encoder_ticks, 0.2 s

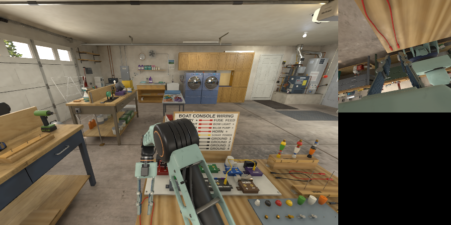R joints -27 43 -2 85 17 90 19, 361 244 116, -65 -1 -76, 1 -100 1, 30. Torso joints 324. Base. Camera 13 135 681, 94 1 -34, 1 -100 0
1736,2541,2021,3011,2240,3073,2263,30,324,0,0,2048

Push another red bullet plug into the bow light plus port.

1730,2619,2044,2963,2257,3121,2263,30,324,0,0,2048
